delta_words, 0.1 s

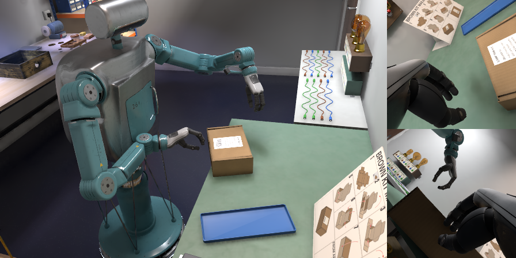R -38 754 1098, 76 65 6, 63 -75 17, 16, tips 15 31 125, 21 62 125, 4 62 125. L 207 663 1221, 0 100 0, -42 0 91, 26, tips 15 -26 124, 21 -67 125, 5 -67 125. Base. Camera 1582, -4 52 85, 100 8 0

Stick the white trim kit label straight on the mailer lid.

R right 9 down 12 away 18 ccw 2 open 1t500499500i500499500m500499500 L left 2 down 4 near 25 cw 4t501500500i500499500m499500500 B500500500
